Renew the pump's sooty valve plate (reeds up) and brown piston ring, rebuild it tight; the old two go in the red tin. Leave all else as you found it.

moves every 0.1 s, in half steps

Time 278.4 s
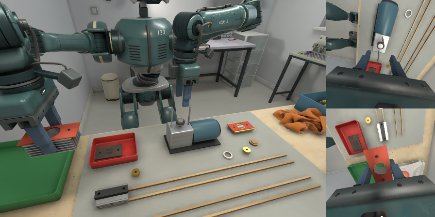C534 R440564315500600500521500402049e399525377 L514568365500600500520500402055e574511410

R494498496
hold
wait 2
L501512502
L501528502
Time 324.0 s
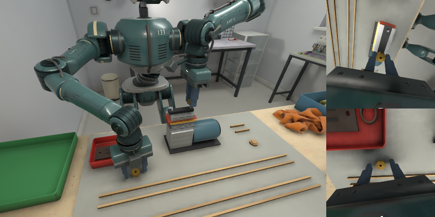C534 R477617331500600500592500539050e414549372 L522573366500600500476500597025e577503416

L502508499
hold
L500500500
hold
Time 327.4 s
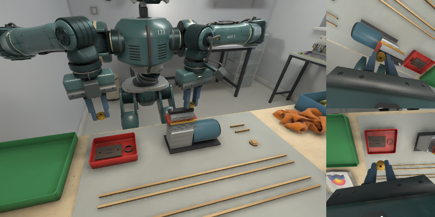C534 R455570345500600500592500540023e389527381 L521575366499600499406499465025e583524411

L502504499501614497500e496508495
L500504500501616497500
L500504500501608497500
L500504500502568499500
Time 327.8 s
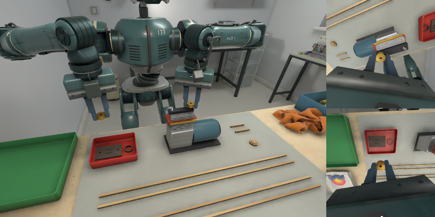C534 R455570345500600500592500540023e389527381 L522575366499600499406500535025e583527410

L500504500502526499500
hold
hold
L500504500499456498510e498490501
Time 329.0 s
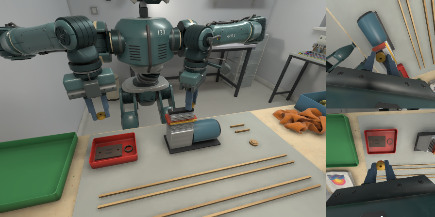C534 R455570345500600500592500540023e389527381 L522576366500600499447499415031e583522411

L501500502500392500500e496486501
L500500500500392500500
L500500500498392501500
L500502500500390500500e497484503
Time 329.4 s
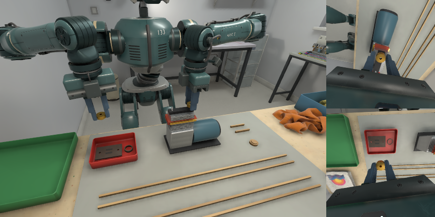C534 R455570345500600500592500540023e389527381 L522576366500600500522500403031e582520411

L500500500500390500500
L500498500498392501500
L500500500498392501500e497486503
L500500500500392500500
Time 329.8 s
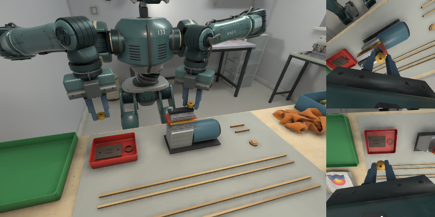C534 R455570345500600500592500540023e389527380 L522576366500600499590500456031e582517412

L500500500500392500500e492480503
L500500500500392500500
L500498500498392501500
L500500500498392501500e496480506
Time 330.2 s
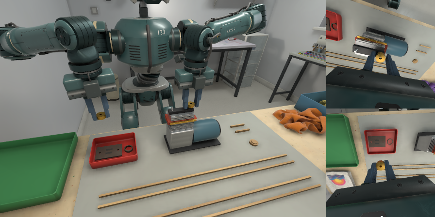C534 R455570345500600500592500540023e389527381 L522576366500600500597500523031e581513413

L500500500498392501500
L500500500500390500500
L500500500500390500500e491480505
L500498500498392501500
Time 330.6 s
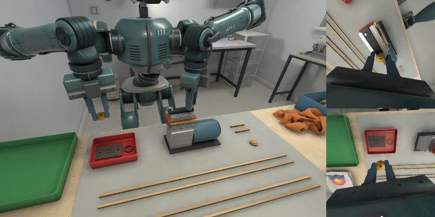C534 R455571345500600500592500540023e389527380 L522576366500600500543500590031e579509414

L500498500498392501500e489476506
L500500500499392503500
L500500500498398501500
L500500500500436500500
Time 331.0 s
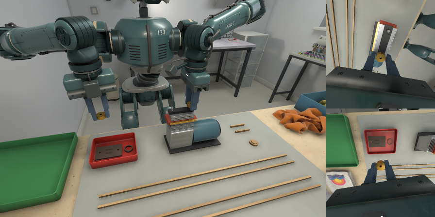C534 R455570345500600500592500540023e389527381 L522576366500600499471501596031e577505415

L500500500500476500500
hold
L500500500500500500483
Le496494501
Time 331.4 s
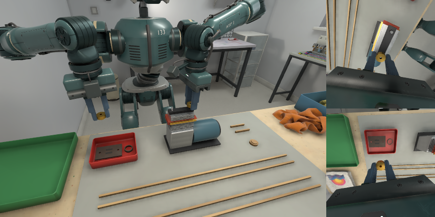C534 R455570345500600500592500540023e389527381 L522576366500600500467500594026e577504415

hold
L500502500
L500502500500508500500
L500502500500546500500
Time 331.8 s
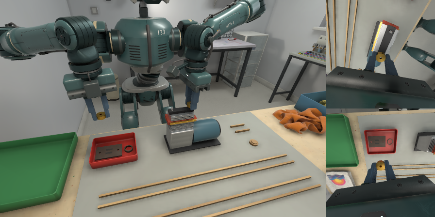C534 R455570345500600500592500540023e389527381 L522576366500600500472500596025e577504415

L500502500500586500500
L500502500502606499500e509520495
L500502500502610499500
L500502500502610499500
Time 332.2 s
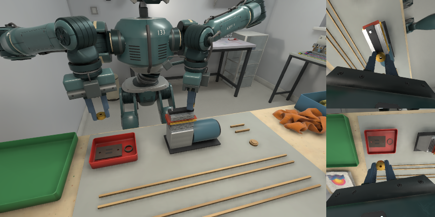C534 R455570345500600500592500540023e389527381 L522576366500600499546501589025e579508414

L500502500502610499500e509520495
L501502502502612499500
L501502502502612499500
L501502502502610499500e504518494
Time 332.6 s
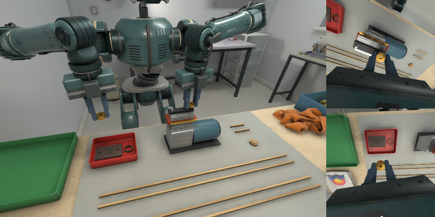C534 R455570345500600500592500540023e389527381 L522576366499600499593501538025e581513413

L501502502501610497500
L501502502501610497500
L501502502501612497500e500516494
L501502502501612497500
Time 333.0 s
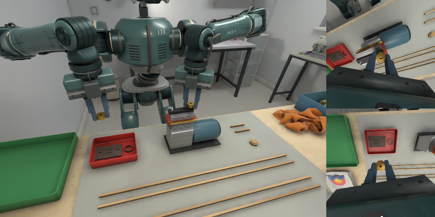C534 R455571345500600500592500540023e389527380 L521576366499600499592500460025e582516412

L501502502501610497500
L501502502501610497500e501512496
L503502501501612497500
L503502501501612497500
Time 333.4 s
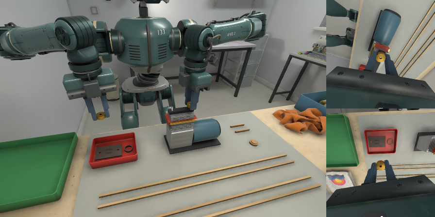C534 R455570345500600500592500540023e389527381 L521576366499600499534500406025e582520412

L503502501501610497500e501512497
L503502501501610497500
L503502501501610497500
L503502501502610499500e501510497
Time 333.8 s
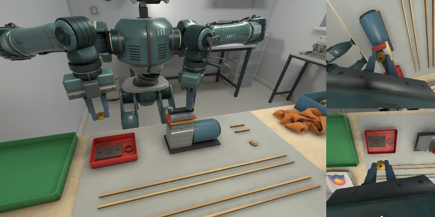C534 R455570345500600500592500540023e389527381 L521576366500600499447499415025e583523411

L503502501502612499500
L503502501502612499500
L503502501502610499500e499512496
L502502499502610499500
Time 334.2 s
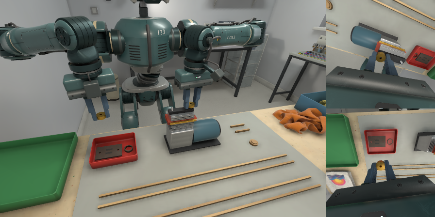C534 R455571345500600500592500540023e389527380 L522576366499600499405499469025e583525411

L502502499501610497500e499506498
L500502500501612497500
L500502500501604497500
L500502500502566499500
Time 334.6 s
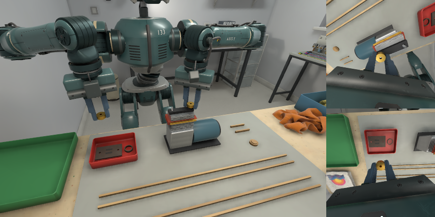C534 R455570345500600500592500540023e389527381 L522576366500600500414500552025e583527410

L500502500500526500500
hold
hold
L500502500500452500510e498490501
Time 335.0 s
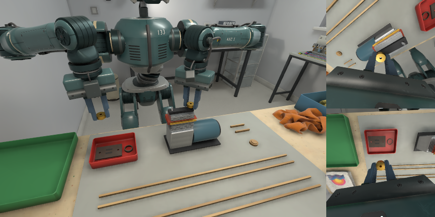C534 R455570345500600500592500540023e389527380 L522576366500600500416500554025e583528410

L500502500500406500506
L500500500499386498500
L500500500500386500500e499486503
L500498500498384501500
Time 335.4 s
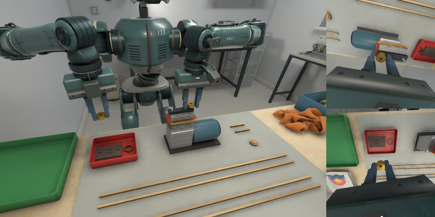C534 R455570345500600500592500540023e389527381 L522576366500600500403500475031e583525410

L500498500498384501500
L498500501498386501500e499488503
L499500498500386500500
L500500500500384500500
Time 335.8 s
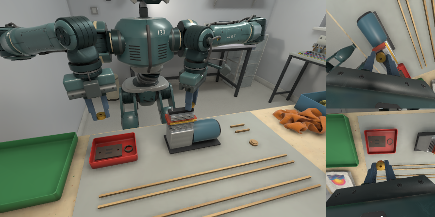C534 R455570345500600500592500540023e389527381 L522576366500600500454500411031e583523411

L500500500500384500500e497482503
L500500500500386500500
L500498500498386501500
L500500500500384500500e497484503
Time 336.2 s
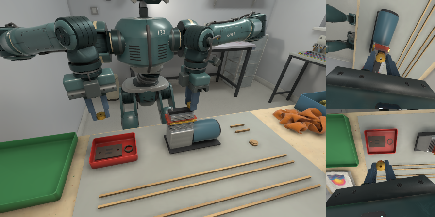C534 R455570345500600500592500540023e389527381 L522576366500600500535500406031e582520412

L500500500500384500500
L500500500500386500500
L500500500498386501500e497484503
L500500500498386501500
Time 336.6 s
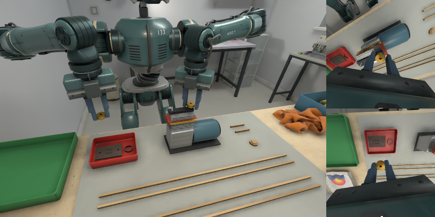C534 R455570345500600500592500540023e389527381 L522576366500600500588500453031e582517412

L500500500500386500500
L500500500500384500500e493480505
L500498500498384501500
L500498500498386501500
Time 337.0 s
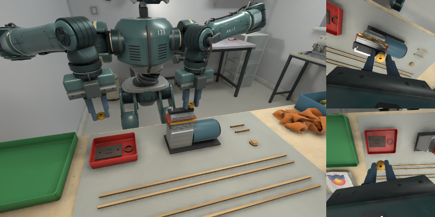C534 R455570345500600500592500540023e389527381 L522576366500600499590500544031e581513413

L500500500500386500500e493480505
L500500500500384500500
L500500500498384501500e491476505
L500500500498386501500
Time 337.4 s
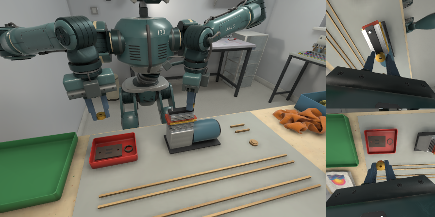C534 R455570345500600500592500540023e389527381 L522576366500600500537500593031e579509414

L500500500498394501500e489478506
L500500500500432500500
L500500500500474500500
hold
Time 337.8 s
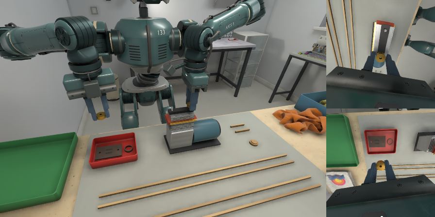C534 R455570345500600500592500540023e389527381 L522576366500600500487500599031e577506415

L500500500500500500483
hold
hold
L500502500
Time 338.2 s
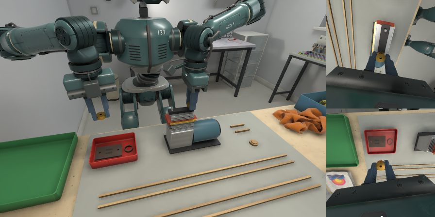C534 R455570345500600500592500540023e389527381 L522576366500600500487500599024e577506415

L500502500500508500500
L500502500500546500500
L500502500500588500500e509518497
L500502500502610499500
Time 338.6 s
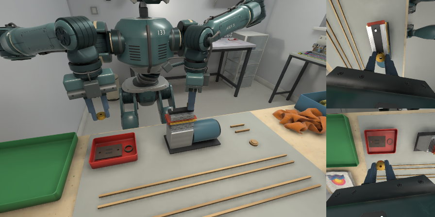C534 R455570345500600500592500540023e389527381 L522576366500600499529501596024e579508414

L500502500502616499500e509520495
L500502500502616499500
L501502502502614499500
L501502502502614499500e507520495
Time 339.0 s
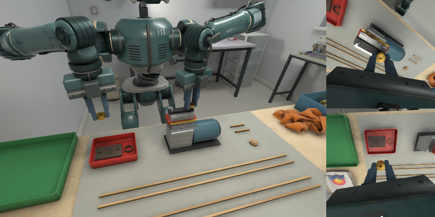C534 R455570345500600500592500540023e389527381 L522576366500600499590500543023e580512413

L501502502502616499500
L501502502502616499500
L501502502502614499500e502516495
L501502502504614499500
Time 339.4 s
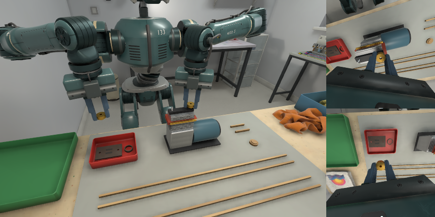C534 R455570345500600500592500540023e389527380 L522576366499600499592500462023e582516413

L501502502503616497500
L501502502501616497500e501514496
L501502502502614499500
L501502502502614499500
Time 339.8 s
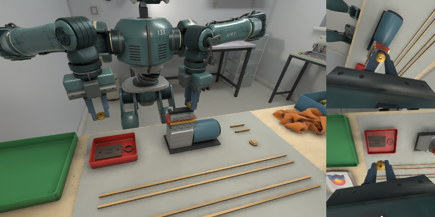C534 R455571345500600500592500540023e389527381 L522576366500600499534499406023e582519412

L501502502502616499500e501512496
L501502502502616499500
L501502502501614497500
L501502502501614497500e499512496
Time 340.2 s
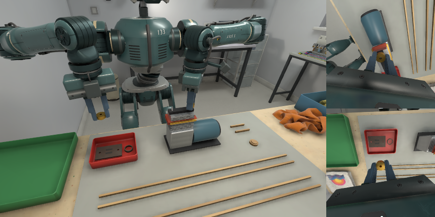C534 R455570345500600500592500540023e389527380 L522576366500600499462499407023e583523411

L501502502502616499500
L501502502502616499500
L501502502502614499500e499510496
L501502502501614497500
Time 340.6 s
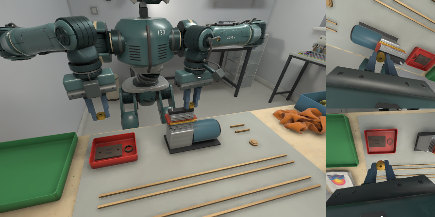C534 R455570345500600500592500540023e389527381 L522576366499600499403499476023e583525411

L501502502501616497500
L501502502501616497500e499510496
L501502502501608497500
L501502502501568497500
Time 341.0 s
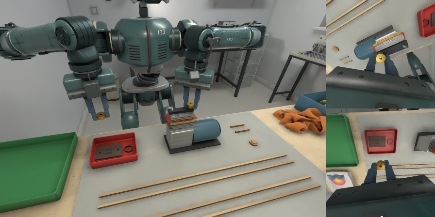C534 R455570345500600500592500540023e389527381 L522576366499600499411500545023e583527410

L501502502502526499500
hold
hold
L501502502502454499510e498490501
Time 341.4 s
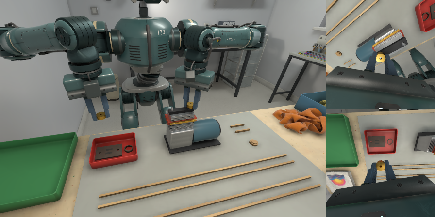C534 R455570345500600500592500540023e389527380 L522576366499600499417500556023e583528410

L501502502502406499508
L499498498500386500500
L499498498500386500500e499486503
L500500500499386498500
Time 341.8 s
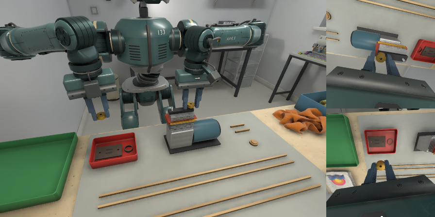C534 R455571345500600500592500540023e389527381 L522576366500600500403500475031e583526410

L500500500499384498500
L500500500498384501500e499488503
L500500500498384501500
L500498500498386501500
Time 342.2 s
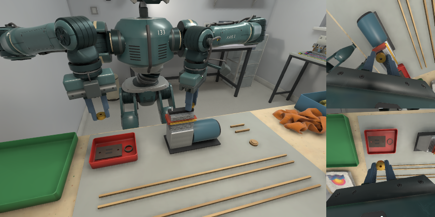C534 R455570345500600500592500540023e389527381 L522576366500600500454500411031e583523411

L498500501500386500500e496486501
L500500500500386500500
L500500500500386500500
L500500500498384501500e497484503
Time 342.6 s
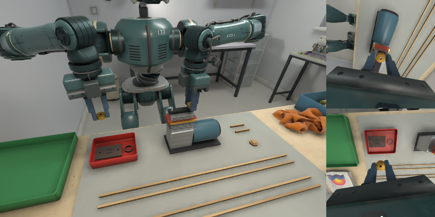C534 R455570345500600500592500540023e389527381 L522576366500600500534500406031e582521411

L500500500498384501500
L500498500498386501500e498480505
L500500500500386500500
L500500500500386500500
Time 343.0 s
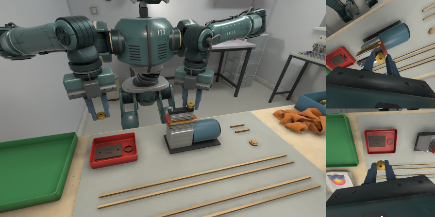C534 R455570345500600500592500540023e389527381 L522576366500600500593500462031e582517412

L500500500500384500500e495482504
L502500499498384501500
L500498500498386501500
L500500500498386501500e493480505
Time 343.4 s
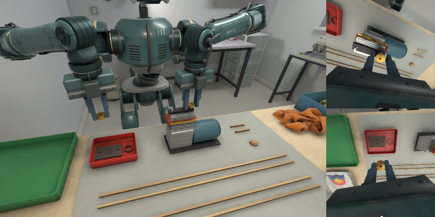C534 R455570345500600500592500540023e389527381 L522576366500600500590500544031e581514413

L500500500498386501500
L500500500499386503500e491478505
L500500500501386502500
L500498500500384500500
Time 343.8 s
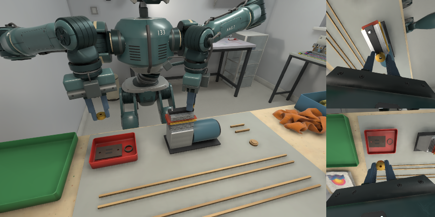C534 R455570345500600500592500540023e389527381 L522576366500600500528500596031e579509414

L500498500500392500500e489476504
L500500500498432501500
L500500500498474501500
L500500500500496500500
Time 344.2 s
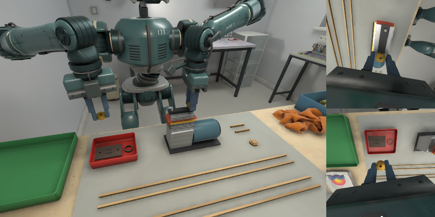C534 R455570345500600500592500540023e389527381 L522576366500600500487500599031e578506415

L500500500500500500483
hold
L500502500
hold
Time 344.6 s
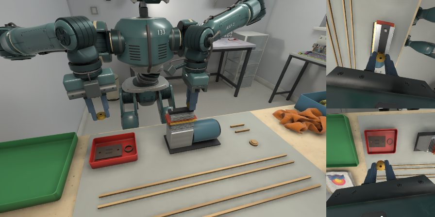C534 R455570345500600500592500540023e389527380 L522576366500600500487500599023e578506415

L500502500500508500500
L500502500502548499500
L500502500502590499500
L500502500502610499500e509522495
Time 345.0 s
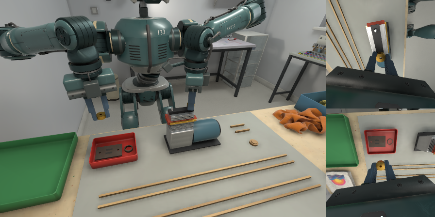C534 R455570345500600500592500540023e389527380 L522576366500600500530500595023e579508414

L500502500502614499500
L500502500502614499500
L501502502502614499500e507518495
L501502502502616499500
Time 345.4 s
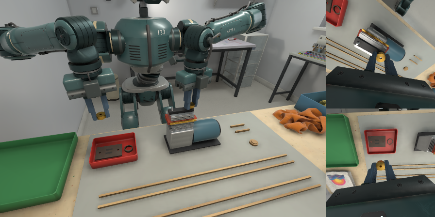C534 R455570345500600500592500540023e389527381 L522576366500600499591501542023e581513413

L501502502502616499500
L501502502502614499500e502516495
L501502502501614497500
L501502502501616497500
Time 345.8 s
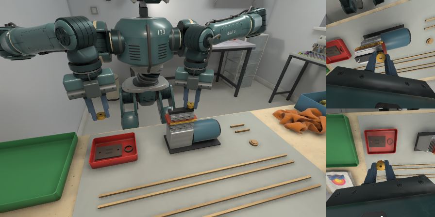C534 R455570345500600500592500540023e389527380 L521576366499600499592500461023e582516412

L501502502501616497500e501514496
L501502502501614497500
L501502502501614497500
L503502501501616497500e501514496
